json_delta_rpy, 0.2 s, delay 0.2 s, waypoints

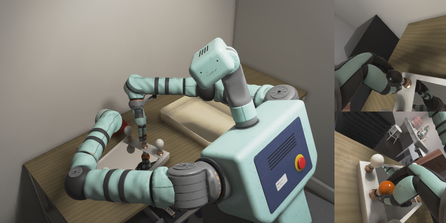R 617 0 96, 0 0 -100, -77 63 0, 29, tips 13 18 104, 17 60 105, 3 59 105. L 651 240 98, 0 0 -100, -48 -88 0, 29, tips 12 -18 104, 17 -60 105, 3 -59 105. Base. Camera -232 676 995, 58 -56 -59, -71 -70 -4

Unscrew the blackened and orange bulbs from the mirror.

{"right": {"position": {"x": -1.7, "y": -0.4, "z": 0.4}, "rotation": {"roll": -0.2, "pitch": 0.0, "yaw": -16.4}, "grip": 0.41, "thumb": {"thumb_x": 0.4, "thumb_y": -2.6, "thumb_z": 0.3}, "index": {"index_x": 0.1, "index_y": 2.5, "index_z": 0.2}, "middle": {"middle_x": -0.1, "middle_y": 2.5, "middle_z": 0.2}}, "left": {"position": {"x": -0.7, "y": -0.2, "z": -0.3}, "rotation": {"roll": 0.3, "pitch": -0.1, "yaw": -16.1}, "grip": 0.42, "thumb": {"thumb_x": 0.1, "thumb_y": 2.1, "thumb_z": 0.1}, "index": {"index_x": 0.1, "index_y": -2.3, "index_z": 0.4}, "middle": {"middle_x": -0.1, "middle_y": -2.7, "middle_z": 0.3}}, "base": {"forward": 0.0, "left": -0.1, "turn_left": 0.0}}
